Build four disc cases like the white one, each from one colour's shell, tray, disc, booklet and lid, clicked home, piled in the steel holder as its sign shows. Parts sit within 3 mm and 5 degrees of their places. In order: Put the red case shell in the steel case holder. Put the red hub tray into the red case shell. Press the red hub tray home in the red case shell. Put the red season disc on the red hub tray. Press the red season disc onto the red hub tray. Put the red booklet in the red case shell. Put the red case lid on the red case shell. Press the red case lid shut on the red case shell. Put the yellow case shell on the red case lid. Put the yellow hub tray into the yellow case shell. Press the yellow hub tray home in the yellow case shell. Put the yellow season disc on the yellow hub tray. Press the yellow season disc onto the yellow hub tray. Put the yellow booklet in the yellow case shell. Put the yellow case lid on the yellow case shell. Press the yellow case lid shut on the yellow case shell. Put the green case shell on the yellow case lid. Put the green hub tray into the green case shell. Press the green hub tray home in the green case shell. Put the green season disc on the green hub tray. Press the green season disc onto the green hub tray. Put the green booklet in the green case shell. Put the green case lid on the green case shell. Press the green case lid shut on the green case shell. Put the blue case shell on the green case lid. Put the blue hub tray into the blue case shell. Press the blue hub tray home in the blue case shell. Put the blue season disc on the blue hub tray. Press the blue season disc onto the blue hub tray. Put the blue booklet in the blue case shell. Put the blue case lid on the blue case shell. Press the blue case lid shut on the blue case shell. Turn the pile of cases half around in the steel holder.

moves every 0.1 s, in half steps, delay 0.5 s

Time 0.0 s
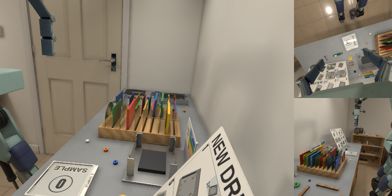C517 R441512334499600501514500599138e376413386

hold
B500501500
B501505500
B503510500
B504514500
B505518500
B507523499
B508526499
B508529500
B509532500
B510534499
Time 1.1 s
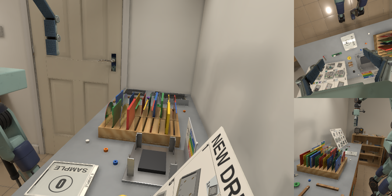C517 R442512337499600501514500599138e378413389

B510536499
B510537500
B510537500
B510537499
B510536499
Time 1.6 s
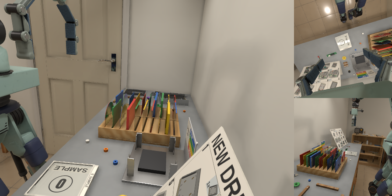C517 R448512351499600501514499599138e384413403

B510534500
B509532500
B509531499
B508527499
B507523500
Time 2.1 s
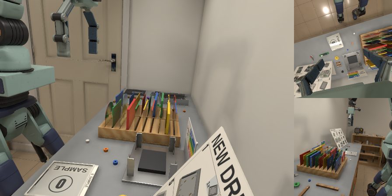C517 R456512370499600501515500599138e392413423

B505519500
B504516500
B503511500
B502507500
hold
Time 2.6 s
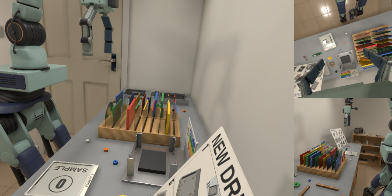C517 R464512386499600500515500599138e400413439

hold
R511518515500480502460
R525538533497458506460
R537556550495438508460
R543564558495426506460
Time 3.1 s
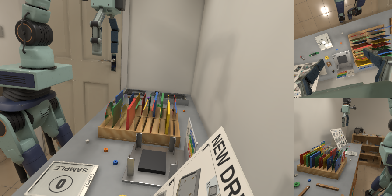C517 R467512394499600500515500599138e403413446

R542566560498422504460
R542566562500420504460
R540566562502420502460
R538562560504422498460
R535558556506422497460
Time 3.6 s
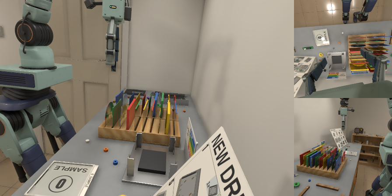C517 R472519400496600498486501599118e407415447

R531554553509422495473
R522544538507434495500
R514534523504450496500
R507518511504472498500
hold
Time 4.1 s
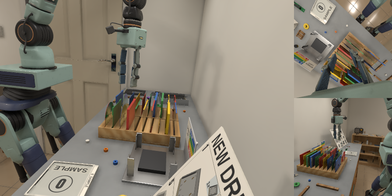C517 R483537416496600495422500563046e417419448

hold
hold
hold
R494512499
R490524501
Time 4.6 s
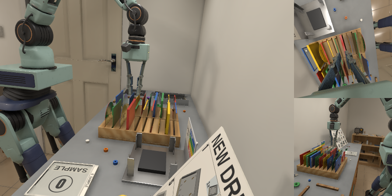C517 R488548425500600500401500514019e423422444

R488530501500500502500
R490530501
R494538501
R498546500
R500534500
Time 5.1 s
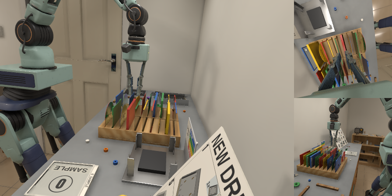C517 R488549425500600500401500513019e423423444

R500514500500500500481
hold
R502500500
hold
hold
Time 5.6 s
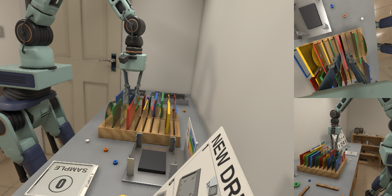C517 R486559426499600500401499513019e427426443

hold
R500468500
R500430500
R500396500
R498380500
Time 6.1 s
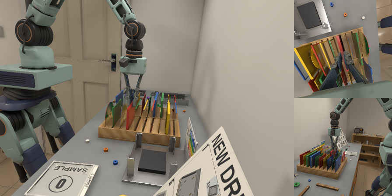C517 R486561426499600500401499513008e428427442

R498382498502506500500
R498390498508516501500
R497420494518540498500
R493448487528564497500
R490468481535572495500
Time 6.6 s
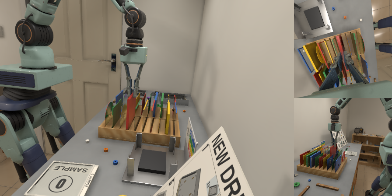C517 R486547426500600500401500513008e421421444

R488474477537572495500
R486482475536572497500
R489488471538572498500
R491498467541570496500
R491502465541568496500
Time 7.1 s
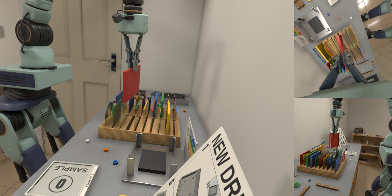C517 R485522424503599512409498541008e408415445

R494508461543568496500e500504478
R498514460543568496500
R502518456543568494500
R503520452543568494500
R503526450543568492500
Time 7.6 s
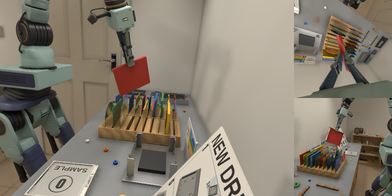C517 R482518417524589537454477586008e403415439

R505530448543566492500
R507534444543566490500
R512542439543568488500
R513556433542568486500
R513572429540568484500
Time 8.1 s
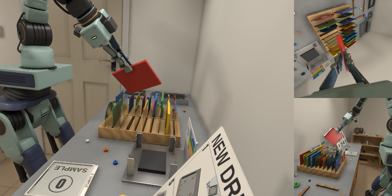C517 R482522405557570544510441580008e404417431

R511592433534564483500
R510606443526556484500
R506598462515540487500
R504580480507526491500
R503544494500514496500
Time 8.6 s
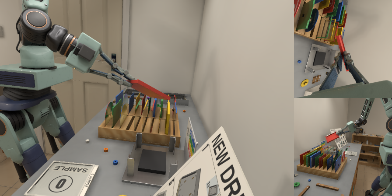C517 R484531391583550525539416538008e409424417

hold
R500498502
hold
hold
hold
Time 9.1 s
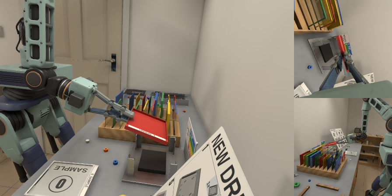C517 R485558376593534490534406496008e420447397

R502498500
hold
hold
R502500502
hold
R500500500
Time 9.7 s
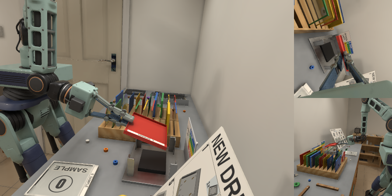C517 R485560376593535488534406496008e421448396

R510514497
R529536493500502498500
R531540495
R516522498
hold
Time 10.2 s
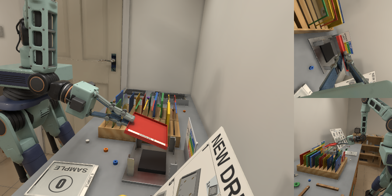C517 R486560377593534488534406496008e422448397

hold
hold
hold
hold
R498500500
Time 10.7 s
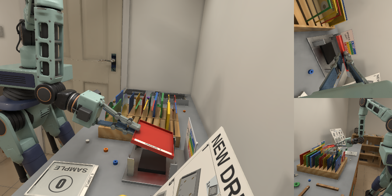C517 R491566375593534487533406496008e426455394

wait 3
R500518498497500488500
R500536498496500478500
R498544498498502482500
R498540500499502492500
R500538502
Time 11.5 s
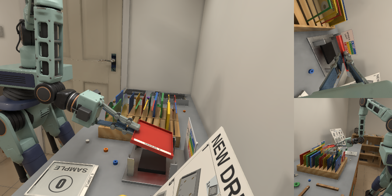C517 R490566375593534487534406496008e425455394

R500544500500500500500
R500542500
R498542500502500500500
R500530498
R502516498500500500510
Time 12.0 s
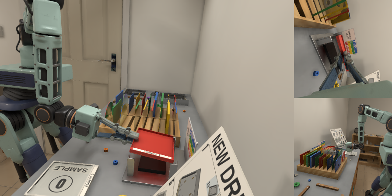C517 R490575375597522486522402498008e427471387

R502506500500500500509
R502502500
hold
R500498500500500504500
R498494500502500518500
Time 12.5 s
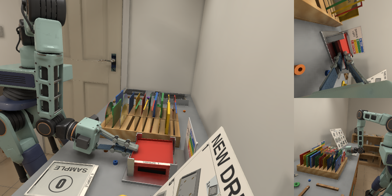C517 R490585375597521486521402498008e429482384

R498488500505500537500
R500490500505500549500
R504494498507500555500
R506498497507502557500
R508498497507502557500
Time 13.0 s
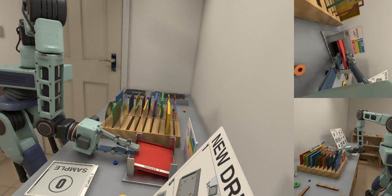C517 R491585375596524486524403498017e429482384

R508502499507500553500
R506504501506500545500
R500506498503500526500
R494508501
R488508503
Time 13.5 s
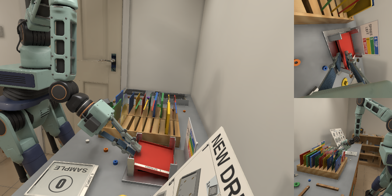C517 R491583374578561488561421493017e432454401

R488502503
R490480501e480482498
R498462500500500498500
R532464497499500490500
R561482494498498482500
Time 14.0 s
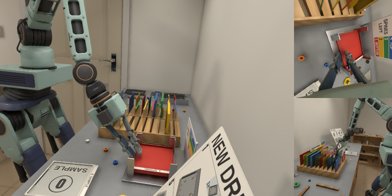C517 R492585375555583492583445489017e430445407

R549494495497500486500
R516498498499500494500
hold
hold
hold
